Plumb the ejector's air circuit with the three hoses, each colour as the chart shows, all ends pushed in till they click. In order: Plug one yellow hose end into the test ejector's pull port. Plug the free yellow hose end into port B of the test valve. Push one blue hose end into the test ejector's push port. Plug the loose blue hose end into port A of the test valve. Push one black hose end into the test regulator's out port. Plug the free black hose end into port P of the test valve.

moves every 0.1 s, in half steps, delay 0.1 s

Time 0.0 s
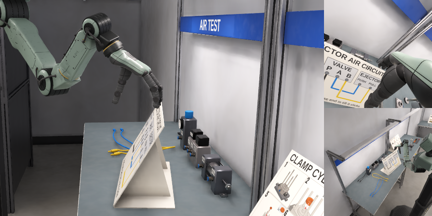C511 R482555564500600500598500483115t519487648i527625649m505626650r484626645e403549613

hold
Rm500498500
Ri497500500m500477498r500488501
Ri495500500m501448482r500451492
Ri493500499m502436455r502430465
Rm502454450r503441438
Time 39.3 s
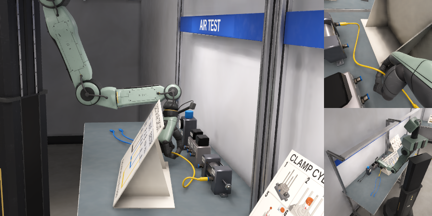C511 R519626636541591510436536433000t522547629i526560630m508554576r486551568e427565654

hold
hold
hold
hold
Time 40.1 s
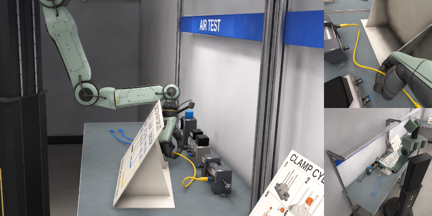C511 R519626636543590509436538433000t522547629i526560630m508554576r486551568e426565654

Rt502510495i501491494
Rt501503497i500500497m500499505r500499504
Rt501495500i498510500m500501508r500497508
Rt501491501i497514501m500499512r500498507
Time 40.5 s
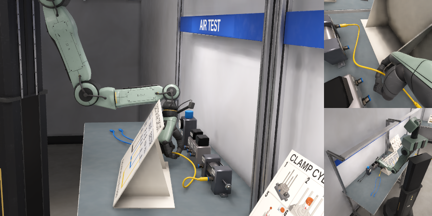C511 R519626636543590509436538433000t521548628i527560630m508553577r487551568e426565654

Ri498513501m500499511r500499507
Ri498510501m499499508r500500505
Rt500498500i498506500m499500505
hold
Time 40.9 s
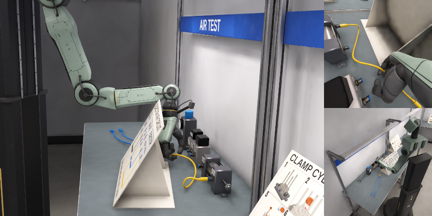C511 R519626636543590509436538433006t522539629i524575631m508553591r487549578e426565654

R500496500500498502500t500498500i499503500m500499500
R498488502500494504500t500496500i499505500
R498478506499490508500
R497468508499484512500i499504499m500499498
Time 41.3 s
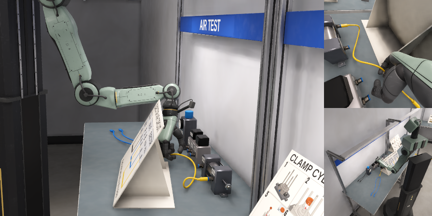C511 R519624636541591510437537432010t522537629i523579631m508553593r487549579e426565654

R499462510501478514500i499501499
R499458510501478514500m500499497
R497462508499480514500i499499500
R497472508499484510500m500500497
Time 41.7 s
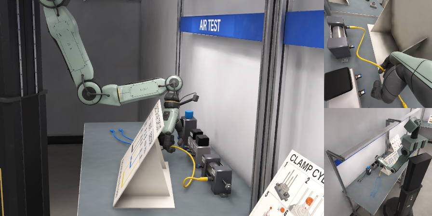C511 R518616638530594516444531423013t522534629i523581630m508552592r487549579e429564654

R500482506500490506500i500498500
Ri500498499
hold
Ri500499499
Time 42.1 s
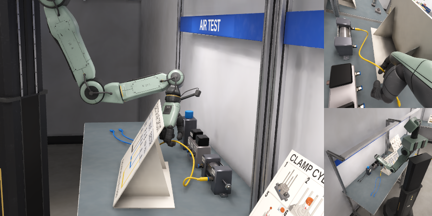C511 R518612640524596517449527418013t522534629i523579631m508552589r487549579e431563654

Ri500499500
hold
Ri500498500m500500501
hold
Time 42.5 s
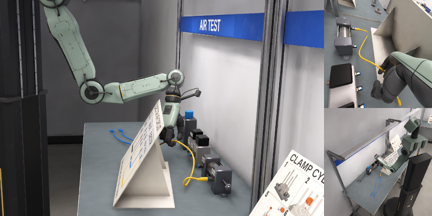C511 R518612640524596517449527418012t522534629i523579630m508552589r487549579e431563654

hold
hold
hold
hold
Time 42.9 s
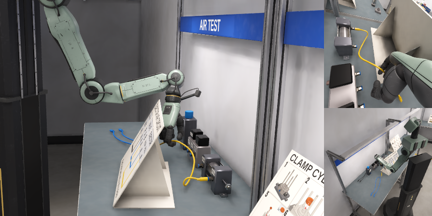C511 R518612640524596517449527418011t522534629i523578631m508552589r487549579e431563654

hold
R500508502498494504500
R502516504494486506500m501500501
R501524508487480507500
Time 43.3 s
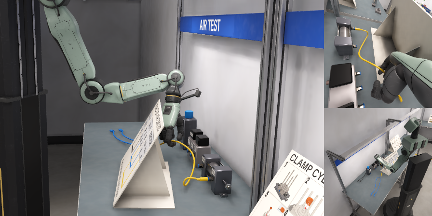C511 R517613640522596517451526417011t522534629i523578631m508552589r487549579e431563655

R499528510485474509500m500501501
R499530512485472511500
R499532512485474509500
R501532510485474509500i500499499
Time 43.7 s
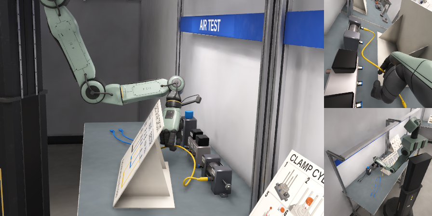C511 R517619641512599511466515407012t522534629i523578631m508552590r487549579e431563657

R501532510485474509500
R501530510485474509500
R499530510485474509500
R499524508487478507500
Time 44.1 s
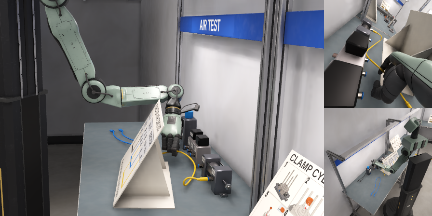C511 R517626643504600501484502401012t522534629i523578630m508553589r487549579e431563659

R499518508492484503500t500498500i499501499
R500508504496492502500t500494500i499505499
Rt500491500i498509499
R500500500t499490502i497512500
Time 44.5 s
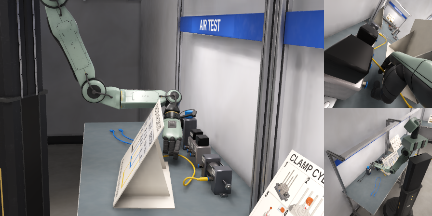C511 R517631644499600495497495400015t522532629i523581630m508553590r487549579e430563661

Rt496490507i496515506
Rt495489512i495517512
Rt497493512i496514514m499499500
Rt498496508i499502508m500499500
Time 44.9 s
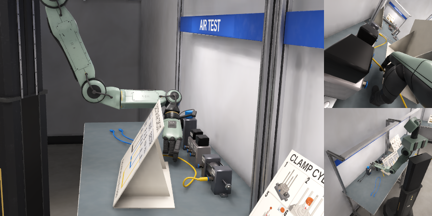C511 R517631644500600495497495400038t519519636i520600637m508553590r487549579e430563661

Rt499499503i501494503
Rt501499501i502493500m500500499
Ri501495500
Rt502498500
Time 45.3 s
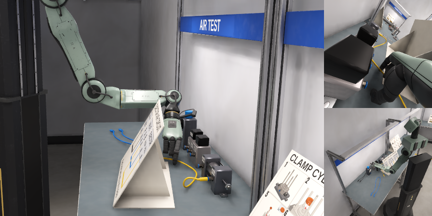C511 R517630644500600495497495400041t517516644i519601645m508552590r487549579e430563661

Rt501498500
Ri500499499
Rt500498499
hold
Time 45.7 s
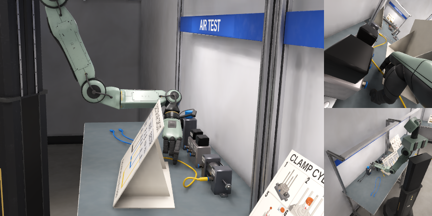C511 R517630644500600495497495400041t518515644i519598645m507553589r487549579e430563661

hold
R496500506500492500500t501497504i500503506
R489498513502482500500t502495505i500507506
R485500515502480500500t501491505i501511505
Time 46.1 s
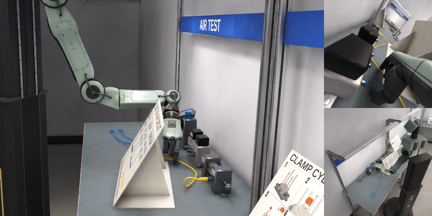C511 R516630645500600495501495400045t520513645i519602648m507553589r487549579e429564661

R485504515502480500500t496486502i501513501
R487506515502478500500t497482501i501515499
R487506515500478500500t501481499i501513498
R487502513500480500500t504487498i500504499
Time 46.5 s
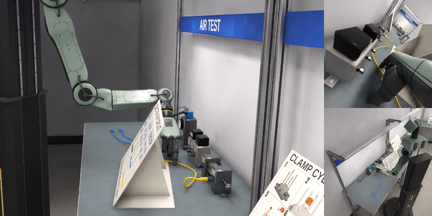C511 R514630649500600497517497402070t518497649i520620650m507553589r487549579e421566660

R487502515500480500500t503492498i499497500
R487500515502480500500t502497499i499496500
R487498513502478500500t499503501i499498499
R487500513502478500500t498506502i499502499
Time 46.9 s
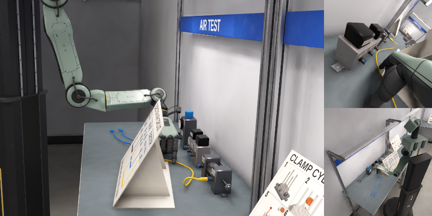C511 R511630652500600498533498405078t522487647i520615651m507553589r487549579e414568658

R487500515502480500500t498506502i500504498
R489500515502480500500t499504501i500505497
R489500513502482500500i500507496
R493500508502488500500t500503501i500504499
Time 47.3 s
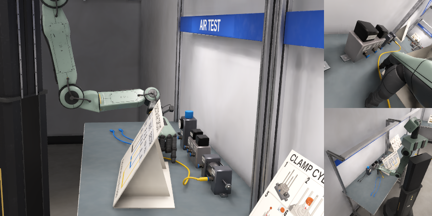C511 R508630655500600499547499412073t520493649i519618650m507553589r487549579e408569657

Rt499500500i500501500
hold
Rt500500499i501496500
R500500502i501497501
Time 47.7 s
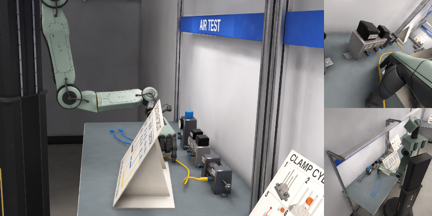C511 R507630655500600500550500414073t519494649i519621649m507553589r487549579e406570656

hold
Ri500497501
hold
Ri500497501
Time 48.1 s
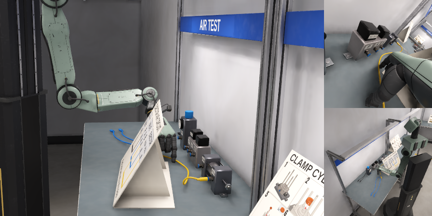C511 R507630656500600500550500414072t520495648i520619650m507553589r487549579e406570656

hold
hold
R500500500
R500498500
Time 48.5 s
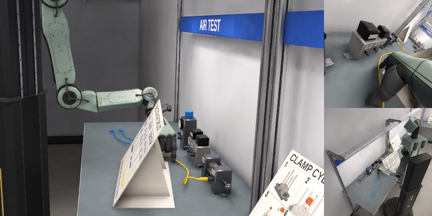C511 R507630656500600500550500414071t520495648i519618650m507553589r487549579e406570656

R500484498
R500468496500498500500
R496462496502490502500
R490460497502480506500t500503500
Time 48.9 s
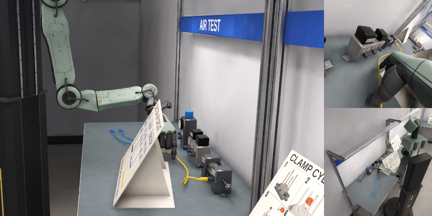C511 R507626655500600500552500414071t520495648i519617650m507553589r487549579e405570656

R488462501501472508500t500506500i500496500
R486468503501468508500t500509500i500493499
R488474503503468508500t500510500i500491499
R490476501504472506500t500510500i500490500
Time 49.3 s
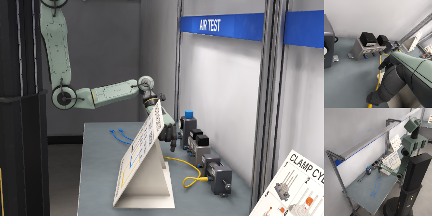C511 R504618655494600501569505428060t520502649i520611650m507553589r487549579e401570655

R490482501502480504500t500506500i500495500
R494486502502486504500t500504499i500494498
Rt500504500i500495500
R500498500500498500500t500517500i501483500m501500497r500500497
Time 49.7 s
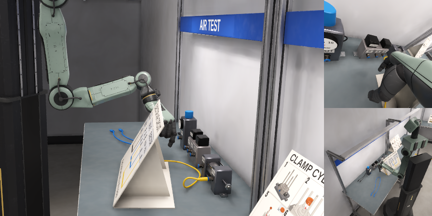C511 R503614656490600501578509439047t520511648i520601649m507553589r487549579e399570654

Rt498500500i500500499m501500500r500500501
Ri500504499m500500501r500500501
Rt499492499
hold
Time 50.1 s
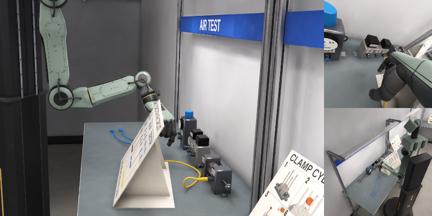C511 R502614656490600501579508439044t518513648i520599649m508552589r487549580e398570654

hold
hold
hold
B497500500
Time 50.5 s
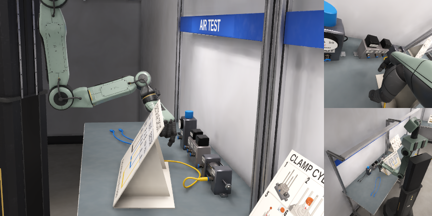C511 R503614656490600501579508439045t518512648i520601649m508553590r487549580e398570654

B487500500
B473500500
B461500501
B455500501
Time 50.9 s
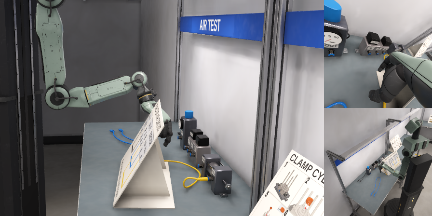C511 R496615658490599501578509439046t518512648i520601649m508553590r487549580e393570656

B454500500
B458500500
B468500500
B483500500
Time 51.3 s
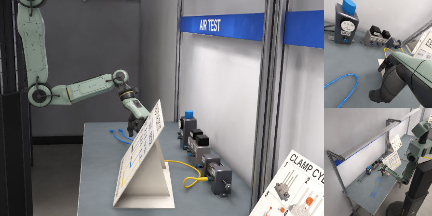C511 R477614666491600501579508439046t518512648i520601649m508553590r487549580e375570664

hold
hold
hold
hold
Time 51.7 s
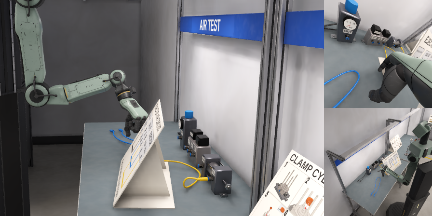C511 R475614667490600501579508439046t518512648i520601649m508553590r487549580e371570665

hold
R518500497496504498500
R547502493490506495500
R573504487484510493500
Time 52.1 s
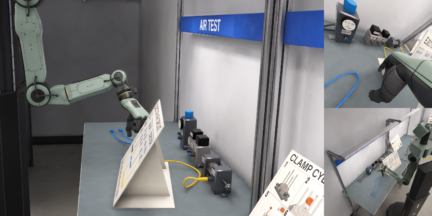C511 R478614666492600499577506437046t518512648i520601649m508553590r487549580e372570665

R586504480483512489500
R588500471481514489500
R585498458481516487500
R582496444481514487500
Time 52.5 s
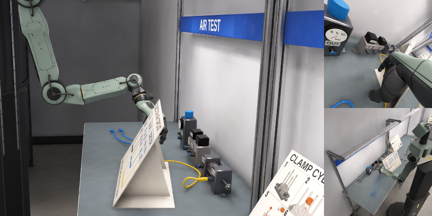C511 R497615660498599487571492430046t518512648i520601649m508553590r487549580e387568669

R575494431483514487500
R570494425485514487500
R562494420485514485500
R556494416485512485500
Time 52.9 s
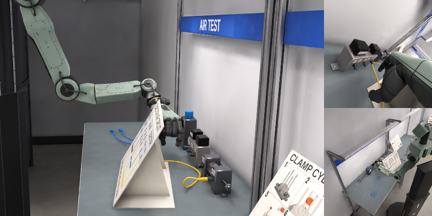C511 R514614645504597475561477424046t518512648i520601649m508553590r487549580e402564669

R551496412485510485500
R541502409485510485500
R531510410485508483500
R513520429489502485500
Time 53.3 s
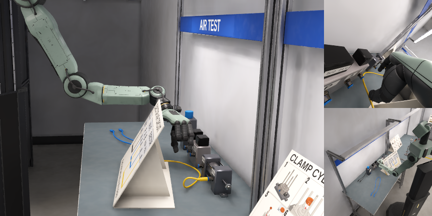C511 R525613625512592464552463423046t518512648i520601649m508553590r487549580e412560666

R500530452495500490500
R492540473496500494500
R488544493498498498500
R491536513498492502500
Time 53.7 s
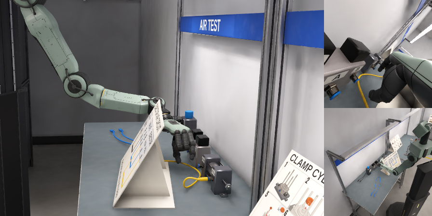C511 R525620615517590460549457424046t518512648i520601649m508553590r487549580e414559662

R492522529496486506500
R491508539493480508500
R489502545493478508500
R484502547493478508500t501500500
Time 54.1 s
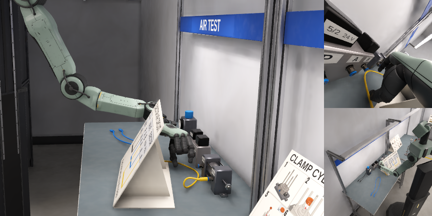C511 R523624622518589459560457433046t518512648i520601649m508553590r487549580e410561664

R485500545493478508500
R479502543493478508500t501499500
R475502540494478506500
R469502538494478506500
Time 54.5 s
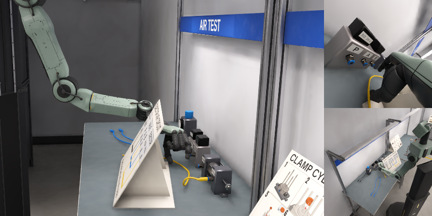C511 R519625632520588457573457446045t519512648i520601649m508553590r487549580e401564666

R467500536494478506500t501499499
R463502533496478506500t501498499
R464504531496478506500
R464504529494478506500t500499500
